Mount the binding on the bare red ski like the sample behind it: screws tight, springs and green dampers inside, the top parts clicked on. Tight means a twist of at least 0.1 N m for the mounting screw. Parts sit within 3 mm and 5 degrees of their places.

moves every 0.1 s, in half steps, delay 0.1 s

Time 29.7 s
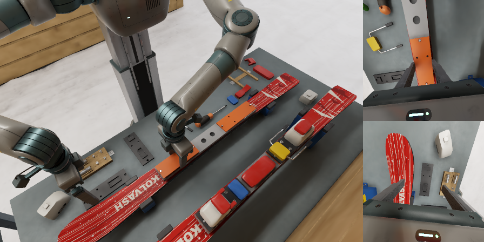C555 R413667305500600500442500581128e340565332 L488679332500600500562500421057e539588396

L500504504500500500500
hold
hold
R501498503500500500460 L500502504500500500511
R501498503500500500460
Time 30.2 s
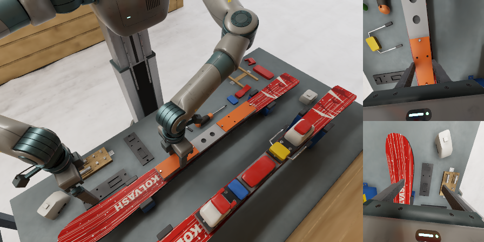C555 R413667305500600500442500581128e340565332 L488680332500600500562500421057e539588396

R501498503500500500461
hold
hold
hold
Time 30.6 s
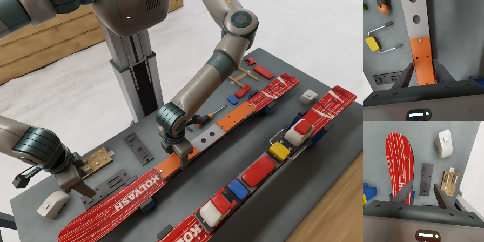C555 R413667305500600500442500581072e340565332 L488681332500600500562500421068e539589396

R501498507 L501494503
R504500520499498502500 L501484503
R508508533499496502500 L505470507
R512530539500494500500 L525454530e538464508
R512550539500494500500 L552446557
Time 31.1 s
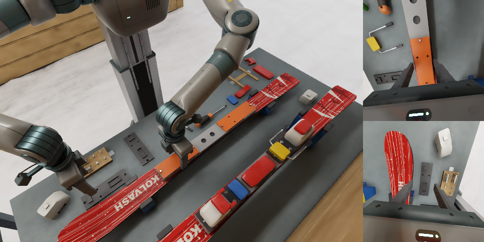C555 R414668308500600500441500580072e340566332 L488678332500600500562500421068e541586397

R508558529 L582448591
R504552518500496500500e527510482 L603456612
R503536508e520508488 L613464626
R503522504e513506491 L617470633
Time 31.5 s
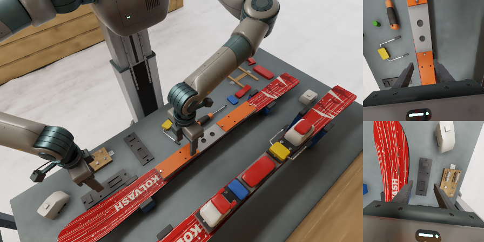C555 R415677312500600500439500579072e343568330 L499671344500600499562499421068e556580403

R498512504e510502494 L618476635
R498506504e506504496 L620478636
Re506502496 L620482634
R501500503 L620484634
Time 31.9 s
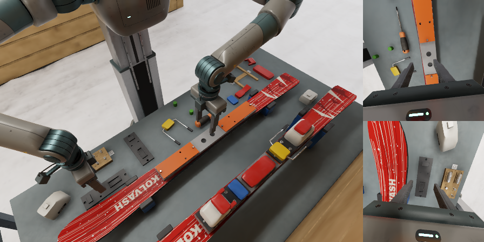C555 R415680312500600500438500579072e344568329 L518666365500600499562499421068e578575421

L620486634
L620488634e583476651
L620490636e571476657
L619490634e562474666
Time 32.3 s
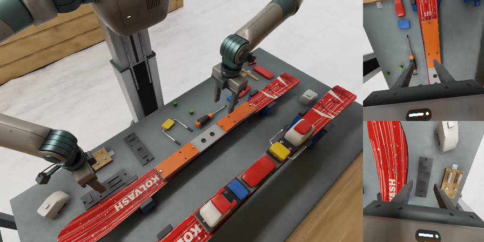C555 R415680312500600500438500579072e345568329 L538664386500600499562500421068e595572445

L619492634e552478674
L619492634e537480675
L619494634e525480678
L619494634
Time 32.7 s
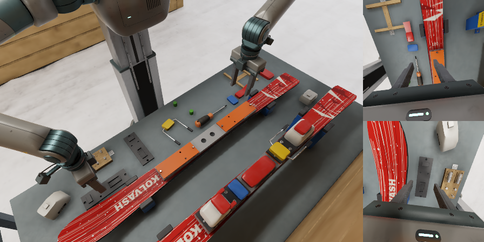C555 R415680312500600500438500579072e344569329 L558663408500600500562500421068e604568474

L619498634
L617502633
L612504625
L604508615
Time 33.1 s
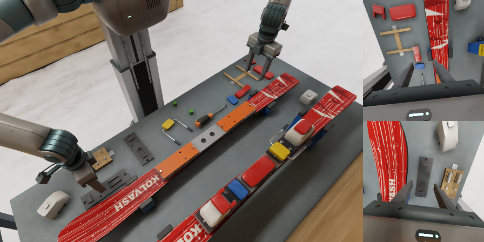C555 R415680312500600500438500579072e345568329 L578663429499600500562500421068e605566505

L585514594
L562518572e481498564
L537518543
L517514520
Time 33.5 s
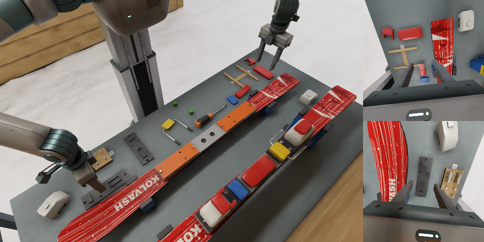C555 R415680312500600500438500579072e345568329 L593665446499600500562500421068e601566525

L504510504
L499506502
hold
hold
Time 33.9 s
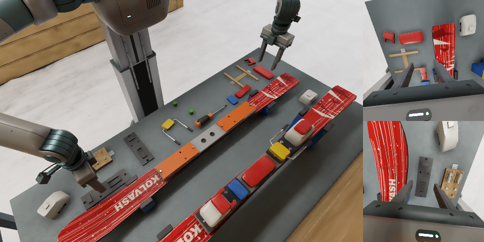C555 R415680312500600500438500579072e345568329 L595667448500600500562500421068e600565526

hold
hold
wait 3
R497498501 L498500499
hold
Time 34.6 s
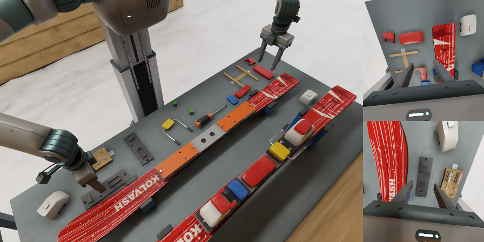C555 R415680312500600500438500579072e345568329 L595667448500600500562500421068e600566526

hold
hold
R500510500
R500522500
R500542500
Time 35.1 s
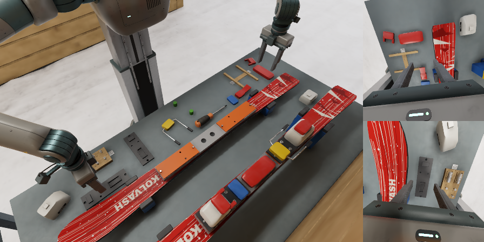C555 R415681312500600500438500579072e345568329 L595667448500600500562500421068e601566526

R500554500
R500564500
R499566502
R499564502
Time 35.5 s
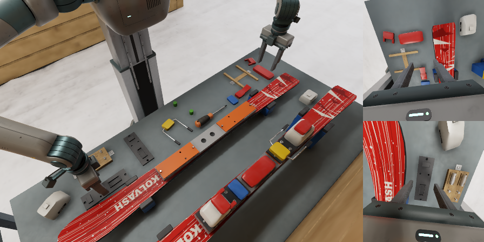C555 R415689311500600500438500579072e348571327 L595667448500600500562500421068e601566526

R497558501
R499542502
R496524503
R499510502
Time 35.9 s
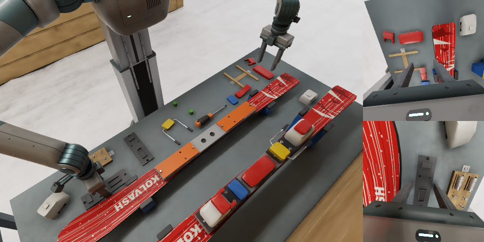C555 R415699311500600500438500579072e352576325 L595667448500600500562500421068e601566526

R499504502
hold
hold
hold
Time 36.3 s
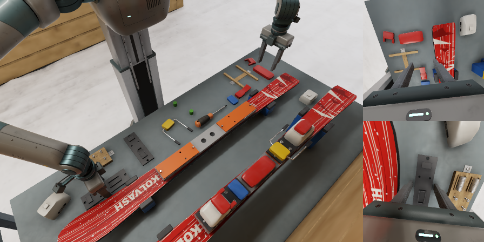C555 R415700312500600500438500579072e353576325 L595667448500600500562500421068e601566526

R499498502500500500460
R499498502500500500460
R499498502500500500460
R499498502500500500490
R499494502500500500490
R499486502500500500490
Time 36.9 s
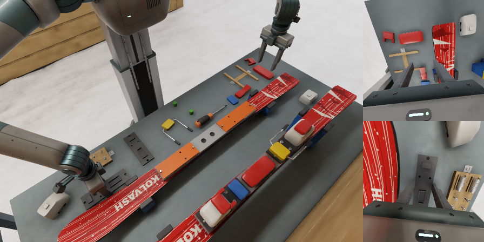C555 R415700312500600500438500579057e353576325 L595667448500600500562500421068e601566526

R504464506e493482501
R513432513e487470503
R534406530
R562394551
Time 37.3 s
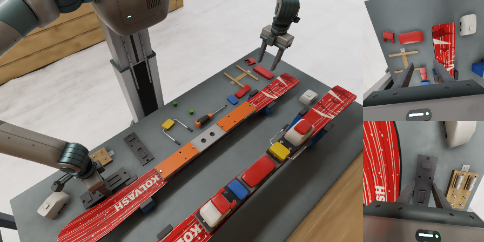C555 R416696312500600500438500578057e352574325 L595667448500600500562500421068e601566526

R588400571
R605414584
R617430592e592492455
R622444595e617494449
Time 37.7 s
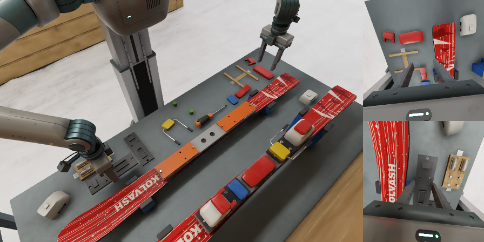C555 R431678324500600499438500579057e358570321 L595667448500600500562500421068e601566526

R625454599e635498449
R627462600e650506455
R628468602e658508461
R628474602
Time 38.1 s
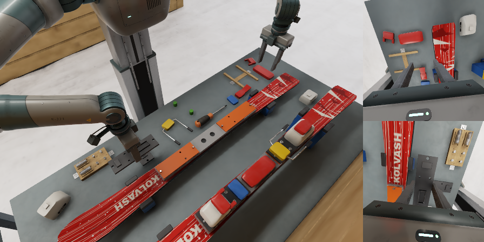C555 R449671337499600499438500579057e375570315 L595667448500600500562500421068e601566526

R629478600
R629482600
R630486601e678520507
R630488601e679514518
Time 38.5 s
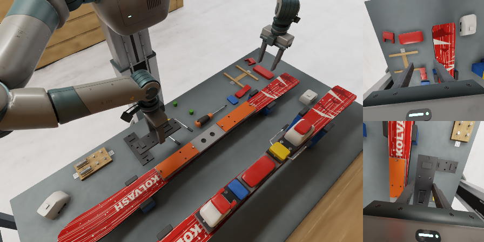C555 R474668355499600499438500579057e411573311 L595667448500600500562500421068e600566526

R631490600
R630492597
R630496597
R632498598
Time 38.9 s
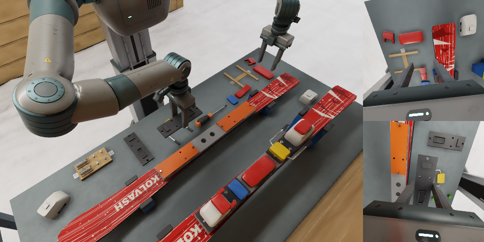C555 R496666372499600500438500579057e440576318 L595668448500600500562500421068e600566526

R633502596e647518572
R634504594e642518583
R629506590e628516584
R621508581e613520586
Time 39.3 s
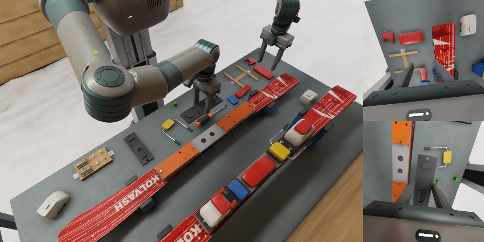C555 R519667387499600500438499579057e464579330 L595667448500600500562500421068e600566526

R605512564e591520577
R584516542e564516559
R559514521e540514540
R535510502
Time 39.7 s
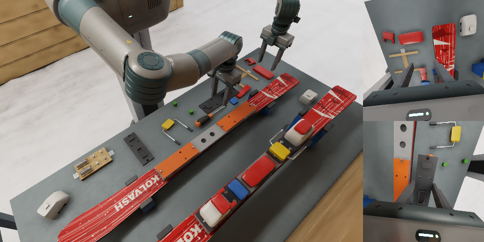C555 R536670397499600500438499579057e477582341 L596668448500600500562500421068e601566526

R516504495
R505500494
R500498496
hold
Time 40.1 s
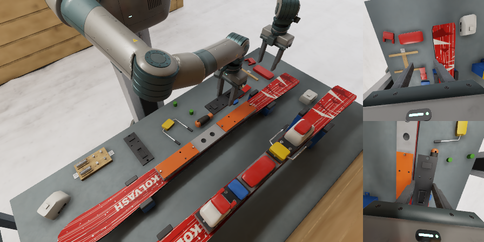C555 R540671397500600500438500579057e478582342 L595667448500600500562500421068e601566526

hold
R498496499
hold
hold
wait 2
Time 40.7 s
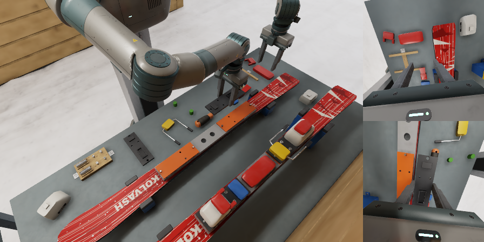C555 R540671397500600500438500579057e478582342 L595667448500600500562500421068e600566526

R497498501
R496498500
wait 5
R512496481
R526496462
R545498437
R554502424
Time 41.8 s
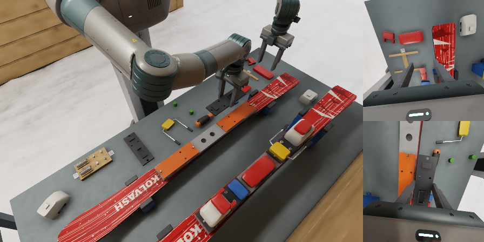C555 R542671394500600500438500579057e478582342 L595667448500600500562500421068e601566526

R549514433
R537524449
R518526473
R506520487
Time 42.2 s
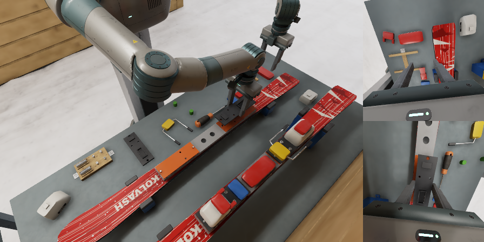C555 R550673383499600500438499579057e478584343 L595668448500600500562500421068e600566526

R500510496
R498504499
R497502501
hold
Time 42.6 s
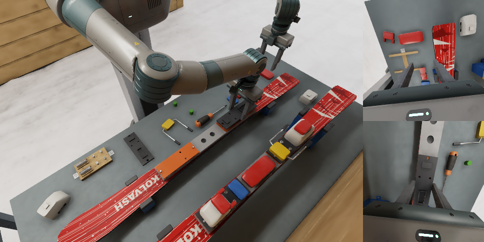C555 R551676382500600500438500579057e478585343 L595667448500600500562500421068e600566526

hold
hold
R497498501
R497502501
R497504501
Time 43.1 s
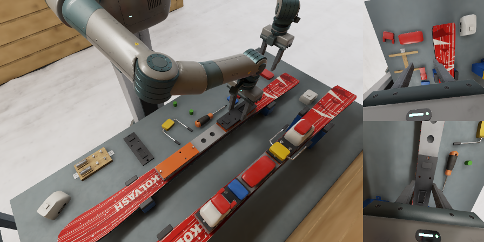C555 R551676382500600500438500579057e478586344 L595667448500600500562500421068e600566526

R496508500
R496510500501500498500e503504504
R496514500
hold
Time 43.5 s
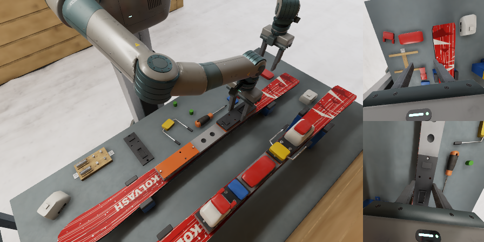C555 R551678382500600500438500579057e478586344 L595667448500600500562500421068e601566526

hold
hold
R497502501500500500515
hold
